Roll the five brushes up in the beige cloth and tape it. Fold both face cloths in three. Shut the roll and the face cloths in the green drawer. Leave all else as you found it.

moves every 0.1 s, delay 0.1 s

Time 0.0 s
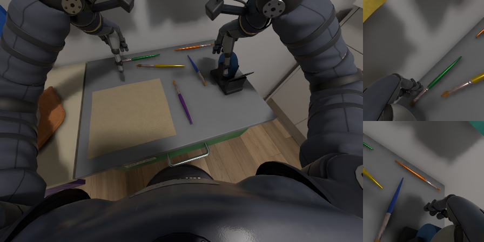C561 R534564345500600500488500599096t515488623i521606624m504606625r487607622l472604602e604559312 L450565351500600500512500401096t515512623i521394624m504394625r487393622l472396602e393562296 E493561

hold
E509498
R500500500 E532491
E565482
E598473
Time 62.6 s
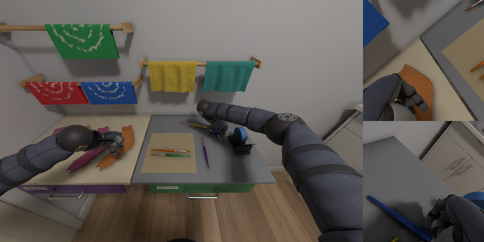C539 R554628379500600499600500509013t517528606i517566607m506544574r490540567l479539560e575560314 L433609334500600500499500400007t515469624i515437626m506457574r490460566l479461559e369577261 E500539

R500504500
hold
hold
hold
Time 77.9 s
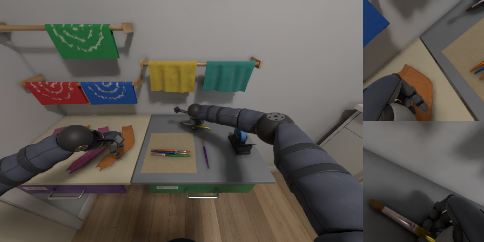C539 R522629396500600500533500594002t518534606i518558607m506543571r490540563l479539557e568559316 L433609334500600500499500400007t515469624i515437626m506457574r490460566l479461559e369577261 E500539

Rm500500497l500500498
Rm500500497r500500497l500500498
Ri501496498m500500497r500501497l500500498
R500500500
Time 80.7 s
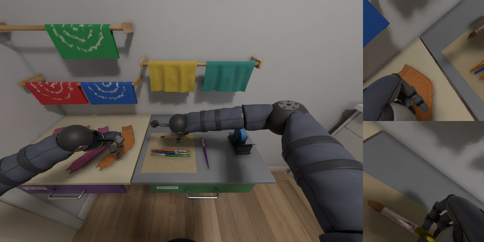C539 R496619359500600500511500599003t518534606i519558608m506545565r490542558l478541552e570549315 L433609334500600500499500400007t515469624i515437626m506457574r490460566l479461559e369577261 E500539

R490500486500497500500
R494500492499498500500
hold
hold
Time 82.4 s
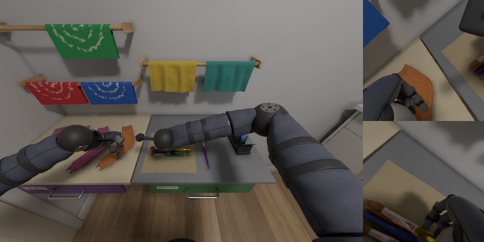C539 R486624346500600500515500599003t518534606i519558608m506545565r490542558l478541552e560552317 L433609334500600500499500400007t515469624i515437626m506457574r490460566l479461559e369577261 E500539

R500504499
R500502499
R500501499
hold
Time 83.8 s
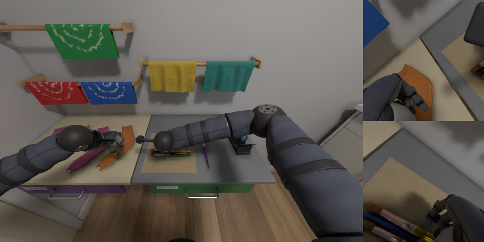C539 R486626346500600500514500599010t518528606i518563607m506545565r490541558l478541552e560553317 L433609334500600500499500400007t515469624i515437626m506457574r490460566l479461559e369577261 E500539

Rm500500506l500499503
Rm500500505
Rr500500502l500500502
Rr500500502
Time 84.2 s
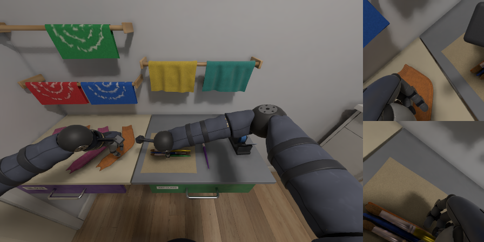C539 R486626346500600500514500599011t518528606i518565608m506544572r490540562l478540556e560553317 L433609334500600500499500400007t515469624i515437626m506457574r490460566l479461559e369577261 E500539

Rm500500501r500500502
R500499500t500498500i500502500r500500502l501500502
R500497500r500500502
R500493500r500500502
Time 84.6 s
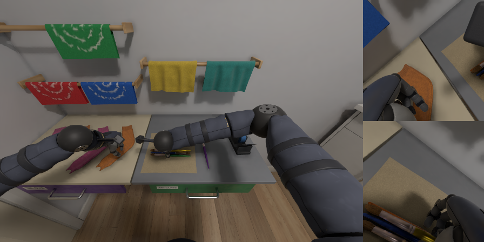C539 R486625346500600500514500599013t518527606i518566608m506544574r490540564l478540558e560553317 L433609334500600500499500400007t515469624i515437626m506457574r490460566l479461559e369577261 E500539

R500489500l500499501
R503488500500502500500
R506489500500505500500
R510492500500510500500
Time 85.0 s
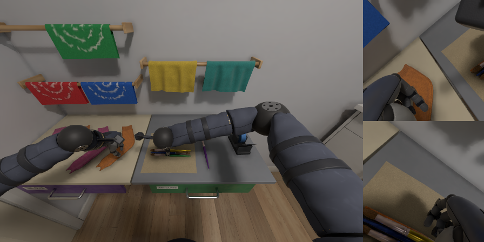C539 R487620346500600500518500598014t518526606i518567608m506544574r490540566l478539559e561550316 L433609334500600500499500400007t515469624i515437626m506457574r490460566l479461559e369577262 E500539

R515496501500514500500
R518498501500516500500
R518499501500517500500
R518499500499518500500
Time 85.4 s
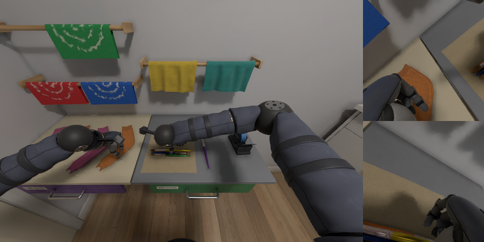C539 R494619346500600500540500592014t518526606i518567608m506544574r490540566l478539559e562550316 L433609334500600500499500400007t515469624i515437626m506457574r490460566l479461559e369577261 E500539

R519499500500518500500
R519499500500518499500
R519500501500517499500
R519500501500517500500
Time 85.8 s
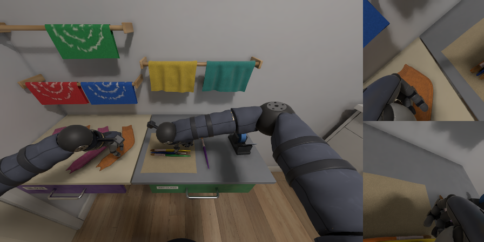C539 R502619346500600500563500578014t518526606i518567608m506544574r490540566l478539559e564551316 L433609334500600500499500400007t515469624i515437626m506457574r490460566l479461559e369577262 E500539

R519499501500518500500
R519499500499518500500
R518499500499518500500e504494499
R518499501500517499500e501488499 Le499497500
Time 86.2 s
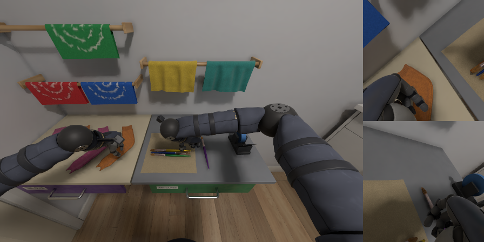C539 R511618346499600500581501558014t518526606i518567608m506544574r490540566l478539559e566551316 L433608334500600500499500400007t515469624i515437626m506457574r490460566l479461559e369576262 E500539

R518498501500517499500e501486499
R519499501500518500500e504491499
R520502501500518500500e505496499
R520504502500517500500e504495499
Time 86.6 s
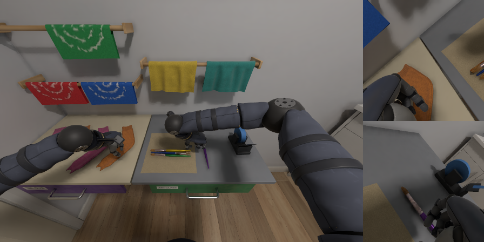C539 R519619347500600500594500534014t518526606i518567608m506544574r490540566l478539559e568547316 L433609334500600500499500400007t515469624i515437626m506457574r490460566l479461559e368576262 E500539

R520506502500517500500e504496499
R519507501500516500500
R518508501500515500500e507502499
R516507501499513500500e502499500
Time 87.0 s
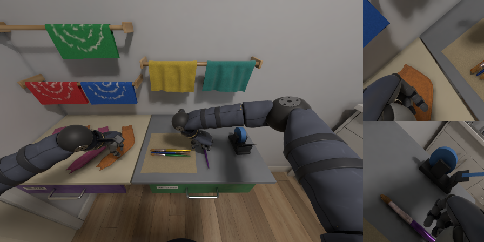C539 R527622348500600500599500511014t518526606i518567608m506544574r490540566l478539559e570547315 L433609334500600500499500400007t515469624i515437626m506457574r490460566l479461559e368576262 E500539

R511505501500509499500e499497500
R505503501500505500500e499498500
R502501500
R501499500500500500500
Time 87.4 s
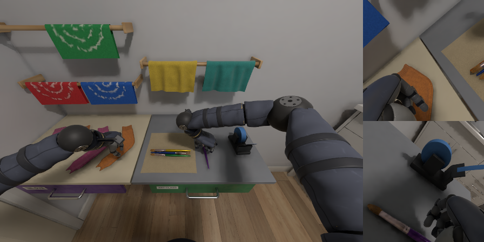C539 R530623348500600500600500501014t518526606i518567608m506544574r490540566l478539559e571546315 L433609334500600500499500400007t515469624i515437626m506457574r490460566l479461559e369576261 E500539

hold
hold
R499501500
R499503500
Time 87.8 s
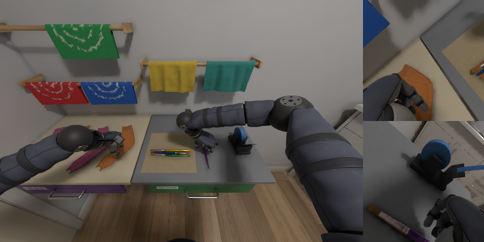C539 R530623348500600500600500502014t518526606i518567608m506544574r490540566l478539559e571546315 L433609334500600500499500400007t515469624i515437626m506457574r490460566l479461559e368576262 E500539

R500506500
R500507500
R499508500
R499507500
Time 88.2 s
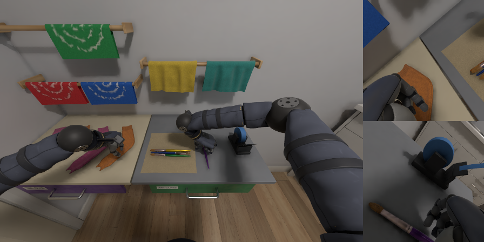C539 R530626348500600500600500502014t518526606i518567608m506544574r490540566l478539559e570548315 L433609334500600500499500400007t515469624i515437626m506457574r490460566l479461559e368576262 E500539

R500507500
R501507500
R500505500
R500503500
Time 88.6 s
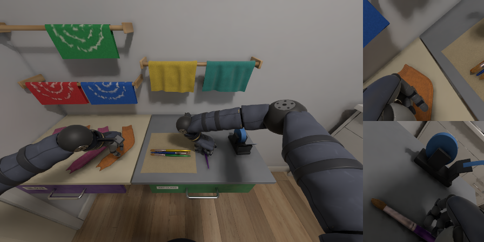C539 R530629348500600500600500502014t518526606i518567608m506544574r490540566l478539559e569549315 L433609334500600500499500400007t515469624i515437626m506457574r490460566l479461559e368576261 E500539

R500502500
hold
hold
Rt500504500i500496500
Rt500505500i500495500
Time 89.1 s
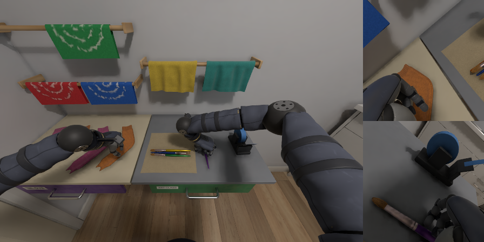C539 R530629348500600500600500502013t518527606i518566607m506544574r490540566l478539559e569549316 L433609334500600500499500400007t515469624i515437626m506457574r490460566l479461559e368576262 E500539

hold
Rt500503500i501495500
Ri501495500
Rt500502500
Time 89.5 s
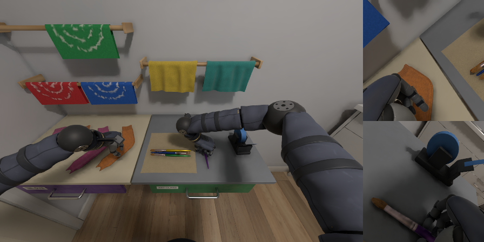C539 R530629348500600500600500502005t518532606i518560607m506544574r490540566l478539559e569549316 L433609334500600500499500400007t515469624i515437626m506457574r490460566l479461559e368576261 E500539

Rt500503500i500496500
Rt500499500i500499500
Rt500501498i500498498m500500499r500500498l501500499
Rt500502498i500497498m500500497r500500497l501500497
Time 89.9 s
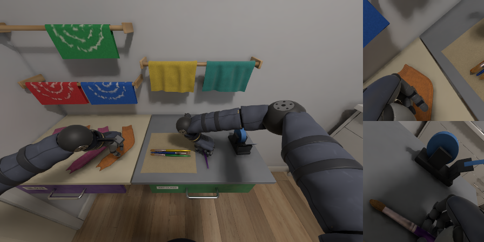C539 R530629348500600500600500502004t517532606i519558607m506544574r490540566l479539559e569549316 L433609334500600500499500400007t515469624i515437626m506457574r490460566l479461559e368576262 E500539

Rt501504498
Ri500497499m500500497r500500497l500500497
Rt500503499m500500497r500500497
Ri501496499m500500497r500500497l500500498
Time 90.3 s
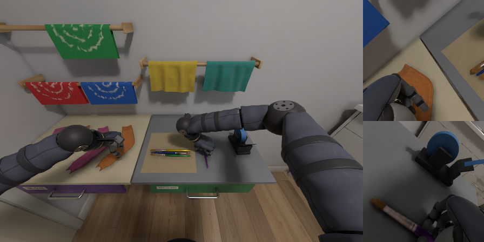C539 R530629348500600500600500502002t518534606i518558607m507544570r490540561l479539556e569549316 L433609334500600500499500400007t515469624i515437626m506457574r490460566l479461559e368576262 E500539

Rm500500497r500500497l500501498
hold
R500499500m500500497r500501498l500501498
R500497500
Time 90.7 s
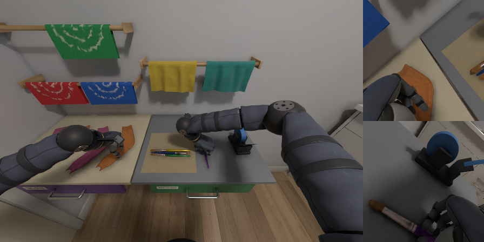C539 R530629348500600500600500502002t518534606i519558608m507544566r490540559l478540553e569549316 L433609334500600500499500400007t515469624i515437626m506457574r490460566l479461559e368576262 E500539

R500494500
R500492500r499501499
R500491500
R500491500
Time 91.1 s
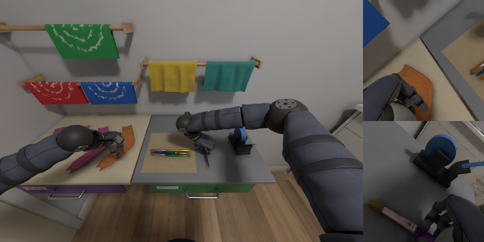C539 R530626348500600500600500502002t518534606i519558608m507544565r490542557l478541552e570548315 L433609334500600500499500400007t515469624i515437626m506457574r490460566l479461559e368576262 E500539

R498490500500498500500
R495489499500495500500
R491488499500490500500
R487487500500486500500
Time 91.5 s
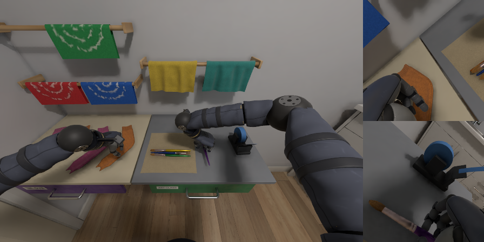C539 R528622348500600500600500510002t518534606i519558608m507544565r490542557l478541552e569544315 L433609334500600500499500400007t515469624i515437626m506457574r490460566l479461559e368576261 E500539

R485489500500484500500
R485494500500484500500
R486497500500483500500
R486499500500483500500
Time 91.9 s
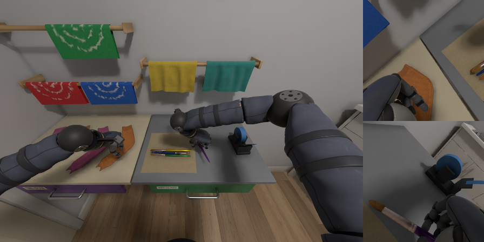C539 R522618348500600500594500534002t518534606i519558608m507544565r490542557l478541552e567541315 L433609334500600500499500400007t515469624i515437626m506457574r490460566l479461559e369576261 E500539

R485500500500483500500
R485500501500483500500
R486500500500483500500
R486499500500483500500
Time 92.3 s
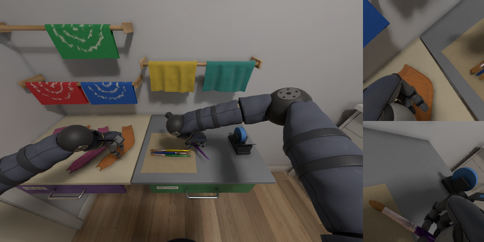C539 R515618348501600500582500557002t518534606i519558608m507544565r490542557l478541552e566540315 L433609334500600500499500400007t515469624i515437626m506457574r490460566l479461559e369576261 E500539

R486499500500483501500
R486500500500483501500
R486500500500484500500
R485500500501484500500
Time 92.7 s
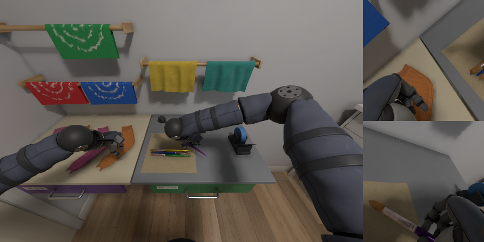C539 R509618348500600499565500576002t518534606i519558608m507544565r490542557l478541552e565539315 L433609334500600500499500400007t515469624i515437626m506457574r490460566l479461559e368576262 E500539

R485500500501483500500
R486500500500483500500
R486499500500483501500
R486499501500483501500
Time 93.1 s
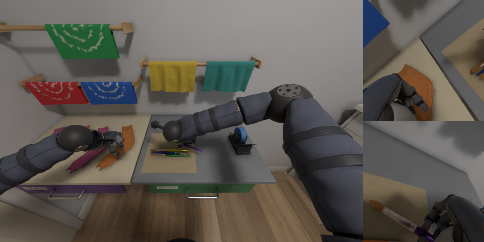C539 R503618349501600500547500588002t518534606i519558608m507544565r490542557l478541552e564538315 L433609334500600500499500400007t515469624i515437626m506457574r490460566l479461559e368576262 E500539

R486500500500483500500
R486500500500484500500
R486500500500484500500
R487499500500485501500
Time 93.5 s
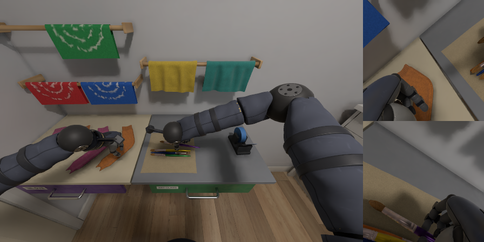C539 R496618349501600500520500598002t518534606i519558608m507544565r490542557l478541552e564537314 L433609334500600500499500400007t515469624i515437626m506457574r490460566l479461559e369576261 E500539

R490499500500488501500t500502499i500495497r500501500
R494500500500492500500
R497500500
hold
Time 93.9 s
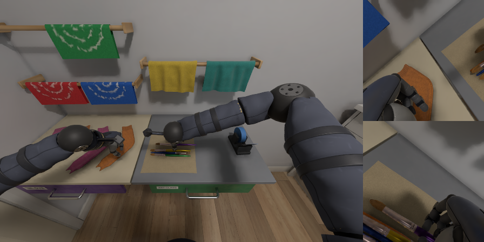C539 R493618349501600500508500600002t518534606i518557607m507544565r490542557l478541552e565537314 L433609334500600500499500400007t515469624i515437626m506457574r490460566l479461559e368576261 E500539

R500500500500500501500
hold
hold
R498500498502500500500
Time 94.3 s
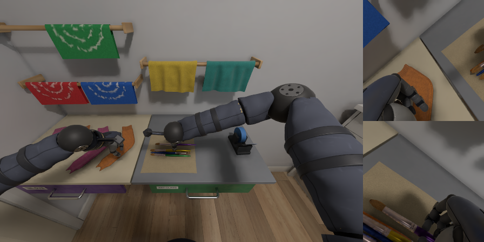C539 R493618349500600500508500600002t518534606i518557607m507544565r490542557l478541552e565538314 L433609334500600500499500400007t515469624i515437626m506457574r490460566l479461559e368576261 E500539

R496501496505500499500
R493503492509500499500
R490504490513500499500
R489505489514500499500
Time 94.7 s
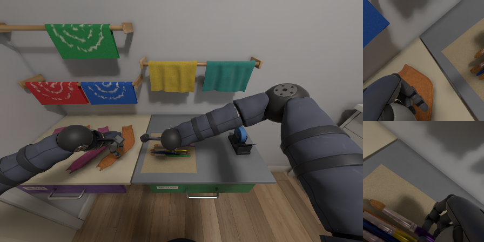C539 R490619346501599513507487599002t518534606i518557607m507544565r490542557l478541552e560538315 L433609334500600500499500400007t515469624i515437626m506457574r490460566l479461559e368576262 E500539

R490506489513500499500
R492506491509500499500
R495506494505500500500
R498505497503500500500
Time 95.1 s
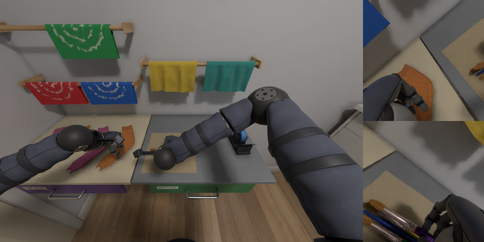C539 R487622343502596527507473596002t518534606i518557607m507544565r490542557l478541552e553540315 L433609334500600500499500400007t515469624i515437626m506457574r490460566l479461559e369576262 E500539

R499505499
R499505499
hold
R500501500
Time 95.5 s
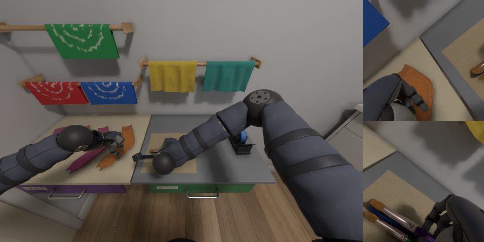C539 R486624343502596528507472596002t518534606i518557607m507544565r490542557l478541552e551542315 L433609334500600500499500400007t515469624i515437626m506457574r490460566l479461559e369576261 E500539

hold
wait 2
Rt500501500i500498499
R501500500t499500500i500499500
Rt500498500i500501500
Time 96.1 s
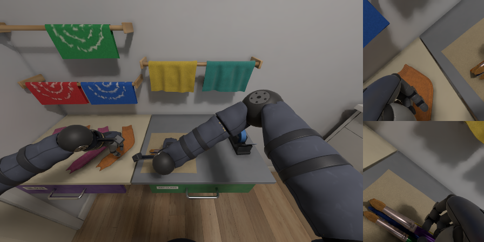C539 R486624343502596528507472596002t518533607i518558608m507544565r490542557l478541552e551542315 L433609334500600500499500400007t515469624i515437626m506457574r490460566l479461559e369576261 E500539

Rt500497501i500503500
Rt501496501i500504499
Rt500496500i499506500m500500502r500500502l500500502
Rt500498499m500499506r500500503l500500503
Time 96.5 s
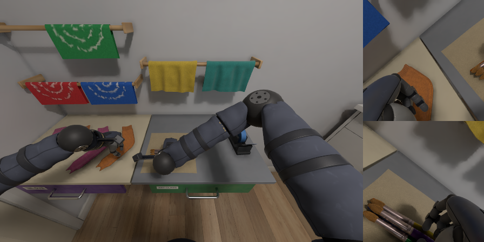C539 R486624343502596528507472596008t518530607i518561607m507544565r490542558l478541552e551542316 L433609334500600500499500400007t515469624i515437626m506457574r490460566l479461559e368576261 E500539

Rt500500499m500500506r500500504l500499503
Rm500500506r500498505l500500503
hold
Rm500500503r500498503l501500502
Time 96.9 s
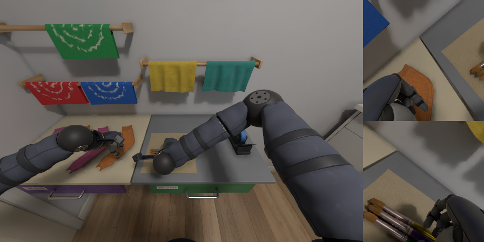C539 R486624343502596528507472596011t518529606i517565608m507544572r490541563l478540556e551542316 L433609334500600500499500400007t515469624i515437626m506457574r490460566l479461559e368576261 E500539

Rr500500502
hold
R500499500r500500501l500499501
R500497500
R500494499
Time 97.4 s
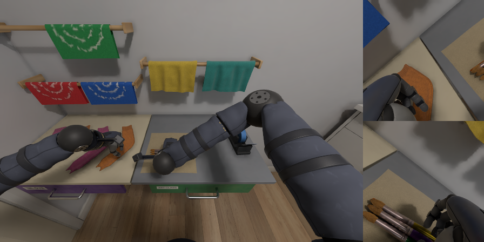C539 R486623343502596528507472596010t518529606i517565608m507544574r490540566l478540558e551542315 L433609334500600500499500400007t515469624i515437626m506457574r490460566l479461559e368576261 E500539

R500490498l501500501
R503488497498500501500
R507489495496499503500e514488498
R512492493495498506500
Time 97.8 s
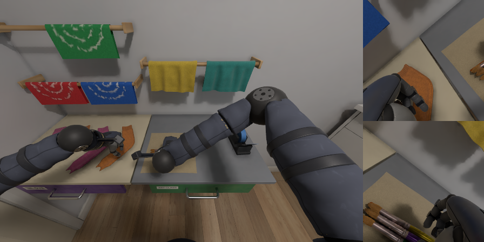C539 R487619342501597526507474596010t518529606i517565608m507544574r490540566l479539559e555538315 L433609334500600500499500400007t515469624i515437626m506457574r490460566l479461559e369576261 E500539

R517494491493497508500
R520495490491496509500
R521496489490496509500
R520496489490496509500
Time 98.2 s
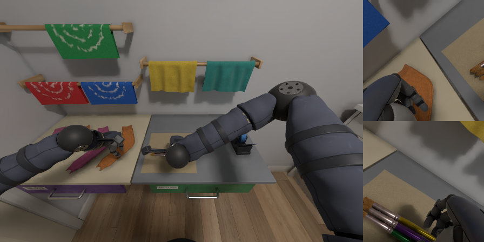C539 R494617337488598515505486599010t518529606i517565608m507544574r490540566l479539559e572536313 L433609334500600500499500400007t515469624i515437626m506457574r490460566l479461559e368576261 E500539

R519496489491497509500
R516497491493497508500
R511498494495498505500
R506499496497499503500
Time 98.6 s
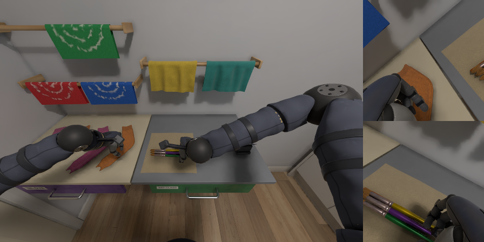C539 R501615333476597503501498600010t518529606i517565608m507544574r490540566l479539559e586536309 L433609334500600500499500400007t515469624i515437626m506457574r490460566l479461559e368576262 E500539

hold
R500500500
hold
hold
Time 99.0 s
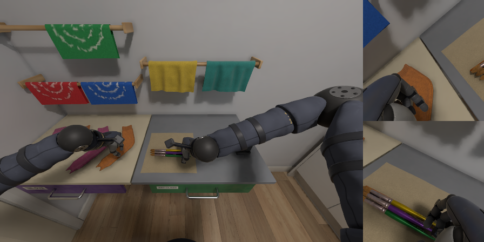C539 R502615332474597501501500600010t518529606i517565608m507544574r490540566l479539559e588536308 L433609334500600500499500400007t515469624i515437626m506457574r490460566l479461559e368576261 E500539

Rt500499501i500501502
Rt500493509i498509511
Rt501479517i497524517
Rt499468516i498532513
Rt499472508i500525504
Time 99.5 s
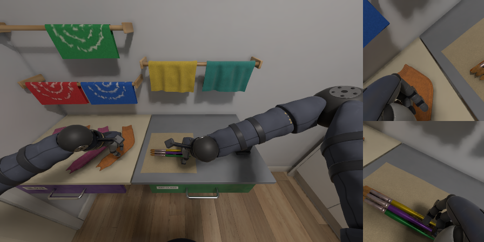C539 R502615332474597501501499600044t518508624i514590625m507544574r490540566l479539559e588536308 L433609334500600500499500400007t515469624i515437626m506457574r490460566l479461559e368576262 E500539

Rt497480499
Ri501507498
hold
hold
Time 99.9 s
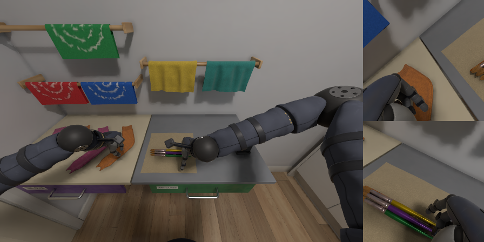C539 R502615332474597501501499600070t515489623i515605624m507544574r490540566l479539559e588536308 L433609334500600500499500400007t515469624i515437626m506457574r490460566l479461559e368576262 E500539

R501500499t500511501i500487501 L502501499500500499500t500504500i500496499
Rt500517502i500482502 L504501499
R501501498499500500500t500515501i500484501 L507501498500500498500
R501501497t500512500i500486500 L510502497500500497500
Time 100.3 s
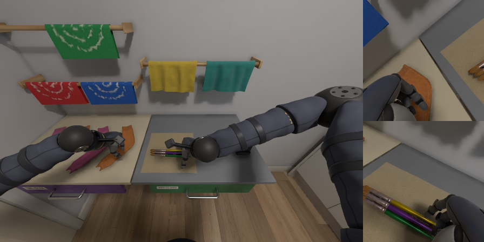C539 R502615332474597500501500600048t515503625i516588625m507544574r490540566l479539559e588536308 L435609333502600500499500400012t515472624i515434625m506457574r490460566l479461559e369576262 E500539

R501501497500500501500t500511500i500488500 L512503496500500497500
R501500497t500513500i500488500 L512503496500500497500
R501501496t500511500i500488500 L512503497500500497500
R501501496t500509500i500490500 L513503497500500497500
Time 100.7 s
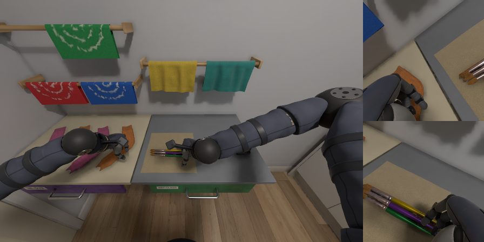C539 R502616330473596500501500600026t515518625i515573625m507544574r490540566l479539559e589537308 L440610332506600500499500400012t515473624i515434625m506457574r490460566l479461559e370579263 E500539

R501501496t500509500i500496500 L513503496500500497500
R501501497500500501500t500500499i500499500 L513503496500500496500
R501501497t500504499i500493499m500500498r500500498l500500499 L513503496500500496500
R501501496t499500500i499500500m499500500r500501500l500499500 L512503497500500497500
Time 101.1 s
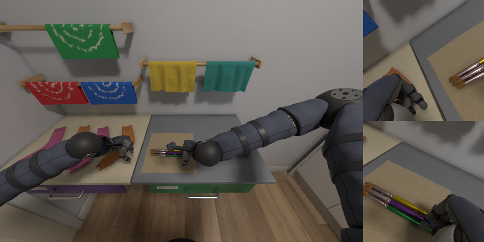C539 R503616329472596500501500600018t515523624i516568625m507544574r490540566l479539559e589538308 L445612330511599500499500400012t515473624i515434625m506457574r490460566l479461559e371581264 E500539

R501501496t500505499i500497499m500500499r500500499l500500499 L512503497500500497500
R501501496500500501500t500501500i500502500m500500501r500500501l500500501 L513503496500500497500
R501501497t500502500i500498500 L513503496500500496500
R501501497t500505499i500495499m500500498r500500498l500500499 L513503497500500496500
